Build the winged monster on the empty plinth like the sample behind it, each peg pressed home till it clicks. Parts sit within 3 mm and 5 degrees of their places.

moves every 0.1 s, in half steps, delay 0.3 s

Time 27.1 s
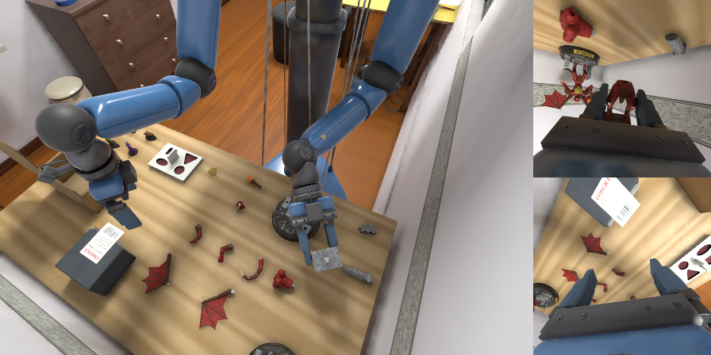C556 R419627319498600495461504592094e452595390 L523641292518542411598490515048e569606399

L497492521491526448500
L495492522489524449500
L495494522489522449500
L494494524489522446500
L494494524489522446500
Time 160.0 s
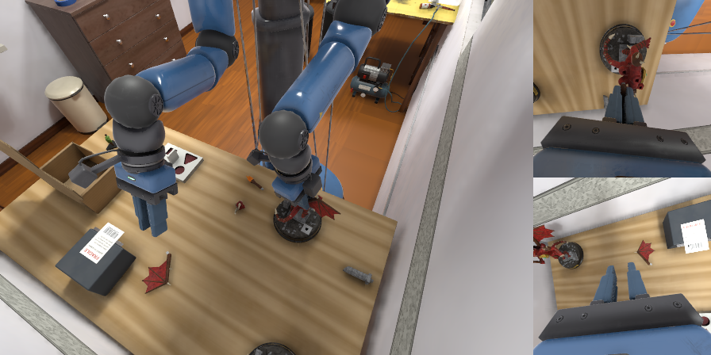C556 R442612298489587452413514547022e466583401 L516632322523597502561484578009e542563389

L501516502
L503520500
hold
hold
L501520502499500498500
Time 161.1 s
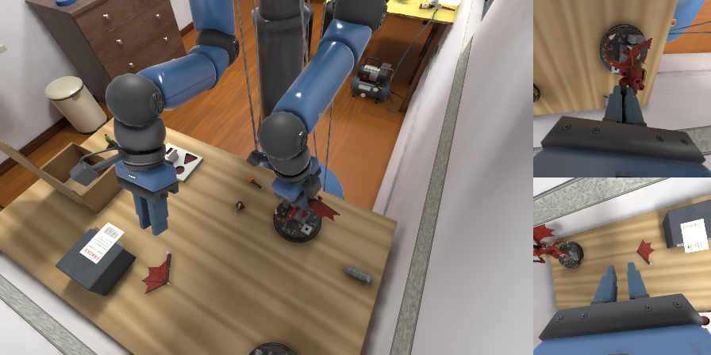C556 R442612299489587452413515547022e466583401 L516632322524597501561484578009e542562388

L501498502
hold
hold
hold
hold
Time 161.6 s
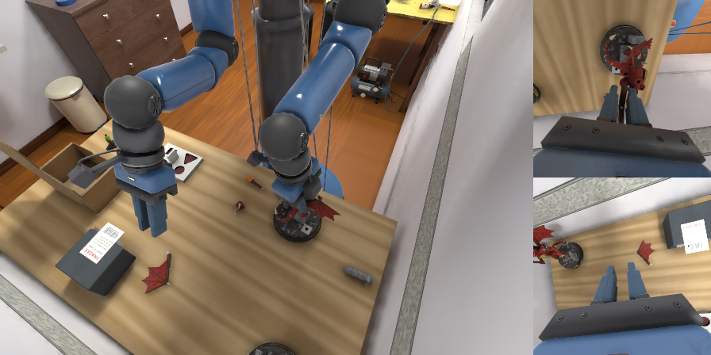C556 R442612298489587452413514547022e466583401 L516632322523597502561484578018e542562389

hold
hold
hold
R495508504500510497500 L496482501
R492516506502522493500 L489462499498500501500
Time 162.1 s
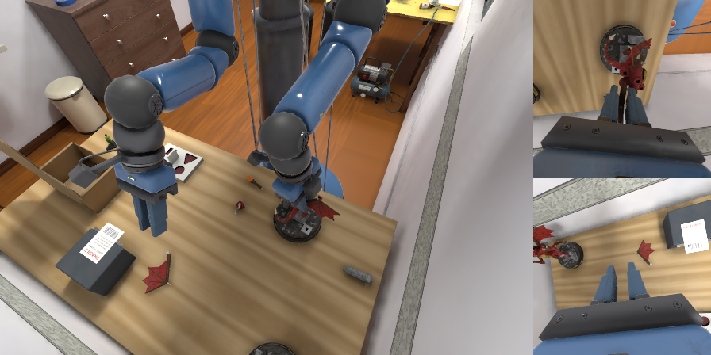C556 R442612298489587452413514547022e466583401 L516632322523597502561484578018e542562389

R488526507502532490500 L482446497494504508500
R485532507504538489500 L477440498486508517500
R483538511504546486500 L478440502476510528500
R482544515504554483500 L491442505468510534500
R482546515504556483500 L525448502463498533500
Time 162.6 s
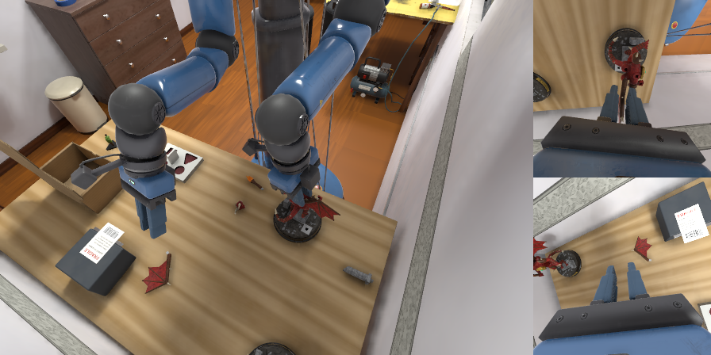C556 R439617299485589456424518562022e466583401 L513623321518598498563490577018e542564391

R482544515506556485500 L560456497465482529500
R483546514506556485500 L585472490468470524500
R482546512504556483500 L597484485473462520500
R482546512504556483500 L604494487477456516500
R482546512504558483500 L606498493480456514500
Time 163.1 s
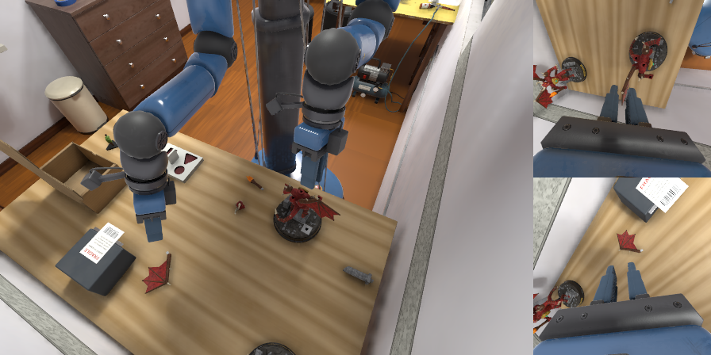C556 R434629303480593469467523592022e466583399 L519609321492594467557531576018e555576408

R482546512504558483500 L608504504483458511500
R483544514504556483500 L608512514486460509500
R485544513504556483500 L602524530489468506500
R485544513504554483500 L591536541495476504500
R486542511503552485500 L576554554503488500500
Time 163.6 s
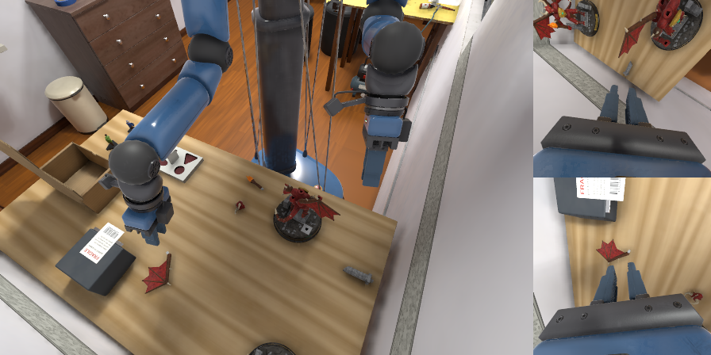C556 R429642307483597484523520595022e463582393 L548609320497585447519552583018e567582424

R489538509504548486500 L558568561510498497500
R492530506504538489500 L542570564513504497500
R494526505502530490500 L530564561516508497500
R495522504501518494500 L521554553513508497500
R497520503500508497500 L513542544510506500500
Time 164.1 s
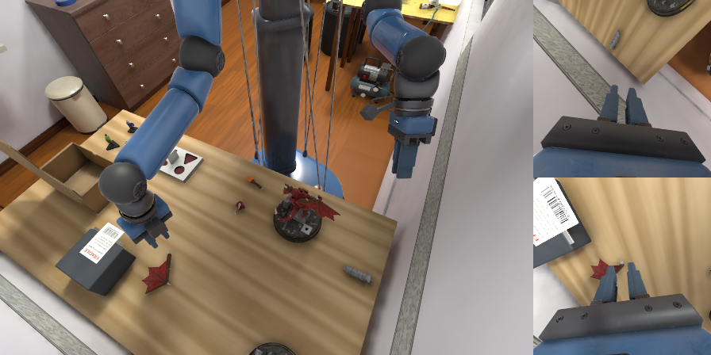C556 R426654309492599494567510573022e460580386 L569622333503586449507551586018e572583441

R498512501 L510530534507504499500
L507520521504502499500
L503510510
hold
hold
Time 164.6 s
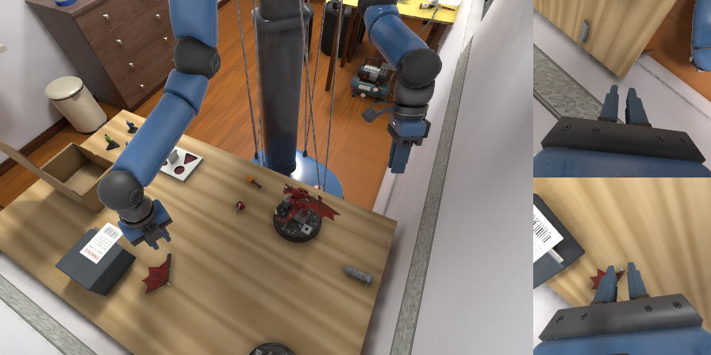C556 R425659310495600496576506565022e458579384 L574634346501590457513543590018e571583450

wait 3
R499520493
R500538487
R500544487
R499540493
R499528498
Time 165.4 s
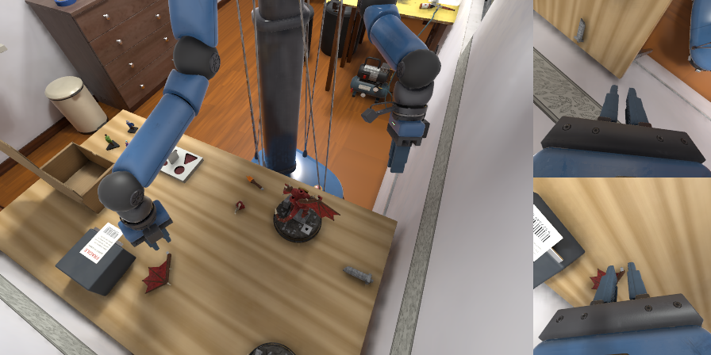C556 R425660310495600496576506565022e457579383 L574635346501590457513542590018e571583451

R499516498
R500508500
hold
hold
R500498500500500500478
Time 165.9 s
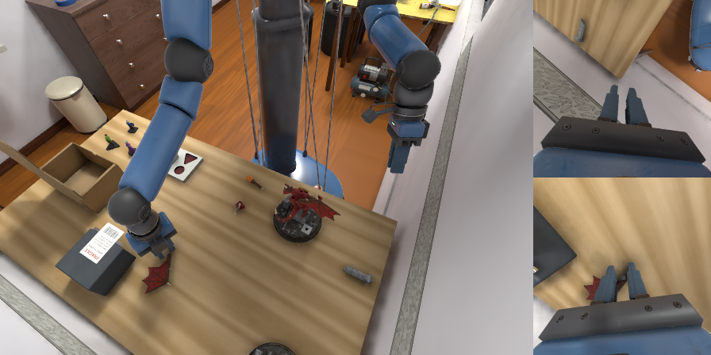C556 R425670308495600496576506565022e455577377 L574635346501590457513542590018e571583451

hold
hold
hold
hold
hold
hold
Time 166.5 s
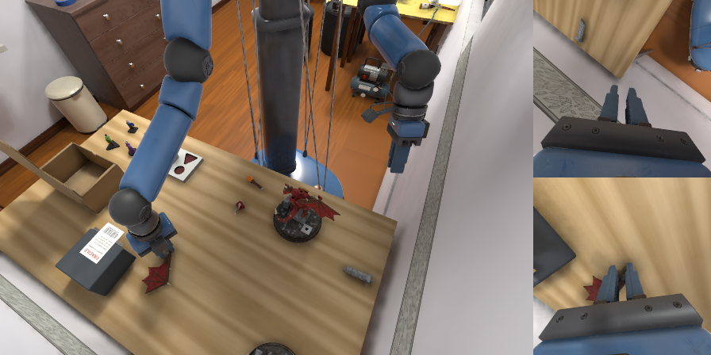C556 R425670308495600496576506565009e455577377 L574635346501590457513542590018e571583451

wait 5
R501482502 L483494496503510500505
R508464504497500497500 L463486489504520499500
R526454507490494485500 L443478485504530499500
R546452509484488472500 L429474481504538499500
R564452515481482461500 L416468474506546501500
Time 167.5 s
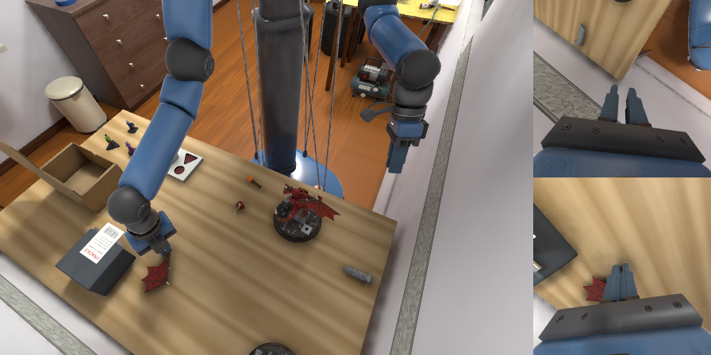C556 R425667308495600496576506565004e455577378 L571634345499591459517541590019e571583450

R577450517477480457500 L405464473507552499500
R583450519476480452500 L400462471507554499500
R586452520476480452500 L400464471507554499500
R586452520476480452500 L402464472507556499500
R586450522476480452500 L402462472507556499500
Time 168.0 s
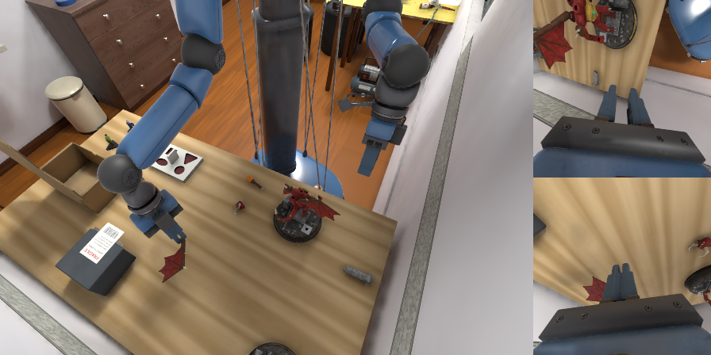C556 R443652312532592479565495576004e460582394 L546625338483593468557536574023e571583434

R586448522475480454500 L403462471509554498500
R584446524475480454500 L405462473509554498500
R583446525476480452500 L405462473507554499500
R580446525476480452500 L406462474507554499500
R574450524476482455500 L413466476507550499500
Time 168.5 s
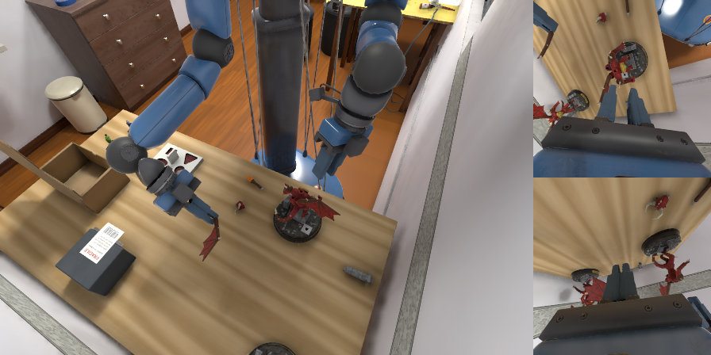C556 R464640317567568471548490587004e464583401 L522616331474595485585530542023e564580416

R566454523480484460500 L420470478506544501500
R555460519483486467500 L433480482506536501500
R544468516487488475500 L447492486503526500500
R531478513490492482500 L465506492501514502500
R520486509494494487500 L482516500
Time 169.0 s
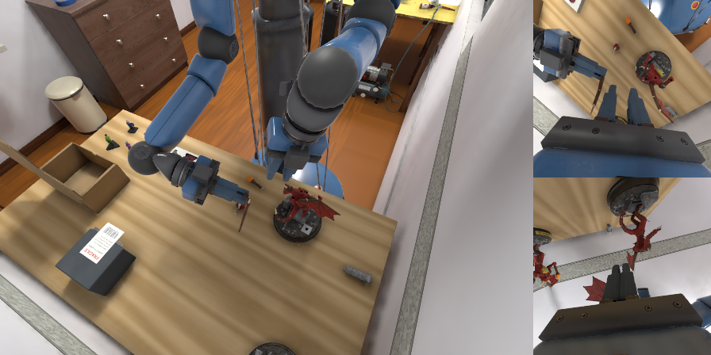C556 R484627324592529474529494596004e466583405 L498607324472596504596528501023e550568394

R509492505 L494512502500500500500
hold
hold
R500500500
hold
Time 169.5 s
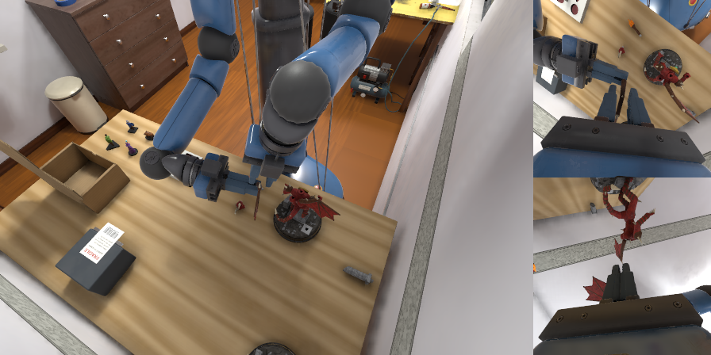C556 R490622326596516479522497597004e466583405 L491609323473596508596528492023e545563388

hold
L497514500499500498500
L496528498497502497500
L494532499
R500500500499500498500 L493530501499500498500
L493522501
L496512501
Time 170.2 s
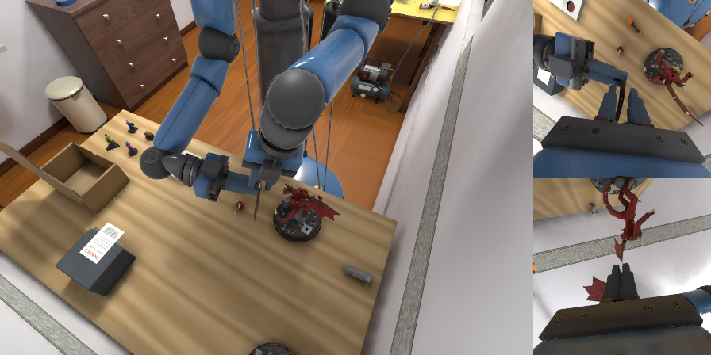C556 R490622326596516478522497597004e466583405 L491613323474596508596527491023e544563389

L500504500
hold
L500500500500500500477
L500500500
hold
